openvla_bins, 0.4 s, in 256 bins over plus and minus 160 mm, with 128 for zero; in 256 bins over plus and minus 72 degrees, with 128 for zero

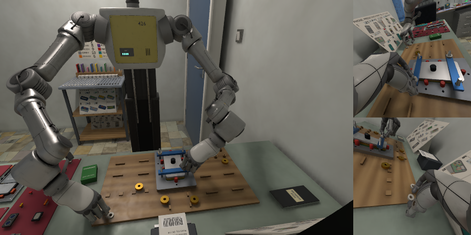R -255 306 564, 12 81 58, 93 12 -35, 14, tips 16 29 122, 18 72 124, 7 47 80, -11 44 72. L 49 195 681, -24 75 62, 78 -24 58, 2, tips 18 -38 122, 18 -66 124, 7 -48 71, -11 -46 63. Base. Camera 544, 1 -89 -45

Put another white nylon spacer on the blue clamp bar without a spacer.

128 128 128 128 128 128 3 129 133 128 129 122 128 128 128 128 128 128 128 128 128 128 128 128 128 15 128 133 128 127 124 128 128 128 130 128 128 130 128 128 128
